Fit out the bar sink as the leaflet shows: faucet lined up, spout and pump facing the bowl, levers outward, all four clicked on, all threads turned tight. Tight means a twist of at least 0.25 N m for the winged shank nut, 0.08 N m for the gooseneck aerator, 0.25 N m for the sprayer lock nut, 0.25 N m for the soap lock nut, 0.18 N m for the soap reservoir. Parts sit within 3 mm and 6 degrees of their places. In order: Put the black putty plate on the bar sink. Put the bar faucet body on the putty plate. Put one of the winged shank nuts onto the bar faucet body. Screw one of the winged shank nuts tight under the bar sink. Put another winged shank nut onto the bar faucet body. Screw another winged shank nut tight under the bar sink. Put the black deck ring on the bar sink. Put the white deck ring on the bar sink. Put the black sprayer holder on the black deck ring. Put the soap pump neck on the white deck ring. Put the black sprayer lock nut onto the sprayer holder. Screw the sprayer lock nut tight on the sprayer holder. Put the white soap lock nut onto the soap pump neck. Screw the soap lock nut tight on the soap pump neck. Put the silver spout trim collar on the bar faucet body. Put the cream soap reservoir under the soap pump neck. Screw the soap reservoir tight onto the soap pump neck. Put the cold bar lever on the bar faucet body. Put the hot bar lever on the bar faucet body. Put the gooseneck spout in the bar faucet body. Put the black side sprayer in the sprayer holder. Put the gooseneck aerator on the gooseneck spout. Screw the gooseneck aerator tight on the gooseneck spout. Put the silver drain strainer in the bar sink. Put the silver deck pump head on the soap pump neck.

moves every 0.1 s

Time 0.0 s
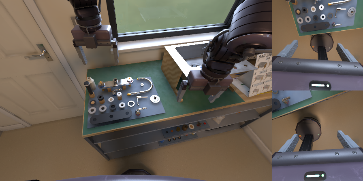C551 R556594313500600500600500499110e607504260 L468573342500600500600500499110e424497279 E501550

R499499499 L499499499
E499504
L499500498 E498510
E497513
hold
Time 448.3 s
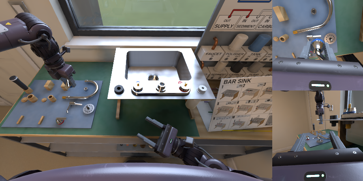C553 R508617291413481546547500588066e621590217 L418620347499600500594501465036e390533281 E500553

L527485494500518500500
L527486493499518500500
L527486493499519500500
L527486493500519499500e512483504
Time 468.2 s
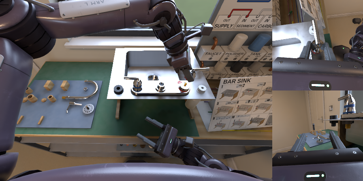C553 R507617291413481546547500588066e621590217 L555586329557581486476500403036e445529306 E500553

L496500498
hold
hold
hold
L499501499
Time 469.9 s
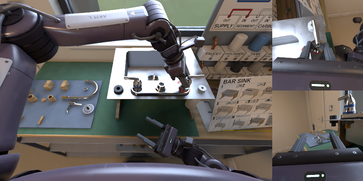C553 R507617291413481546547500588066e620590217 L555595329558580486476500403036e444533307 E500553

L498501499
L499504499
L499506499500499501500
L499507499
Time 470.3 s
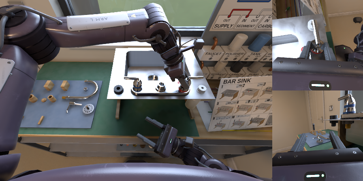C553 R507617291413481546547500588066e621590217 L555597329558581486476500403036e444534308 E500553

L498508499
L498509499
L498511499
L498512499
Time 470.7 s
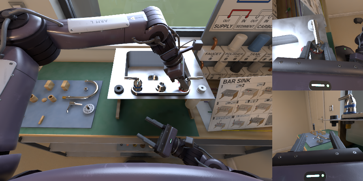C553 R507617292413481546547500588066e621590218 L555598330559579486476501403036e444536309 E500553

hold
L498512499
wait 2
L498507499
L498503499
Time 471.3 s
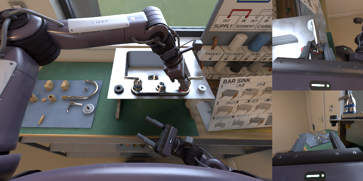C553 R507617292413481546547500588066e621590218 L555598330559580486476501403035e444536309 E500553

L498499499
L498495499
L498494499
hold
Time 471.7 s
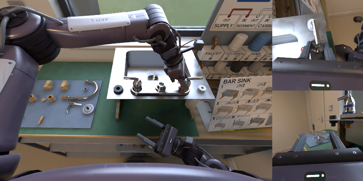C553 R507617291413481546547500588066e620590217 L554597329557581486476500403035e444535307 E500553

hold
L498499499
L499503499500499499513
L499505499
hold
